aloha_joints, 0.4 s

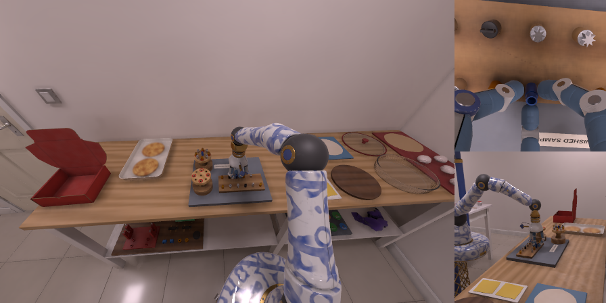R joints -4 40 26 86 -19 58 -43, 553 192 58, 1 1 -100, 22 98 1, 17, tips 0 -16 147, 15 8 147, -15 8 147. Torso joints 514. Base. Camera 23 164 686, 74 11 -66, 15 -99 0
[-0.074, 0.704, 0.447, 1.493, -0.336, 1.008, -0.742, 0.12, 0.000, -0.016, 0.147, 0.015, 0.008, 0.147, -0.015, 0.008, 0.147, 0.514, 0.000, 0.000, 0.000]

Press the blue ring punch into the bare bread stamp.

[-0.075, 0.709, 0.445, 1.497, -0.338, 0.998, -0.741, 0.00, 0.000, -0.009, 0.147, 0.007, 0.004, 0.145, -0.007, 0.004, 0.145, 0.514, 0.000, 0.000, 0.000]
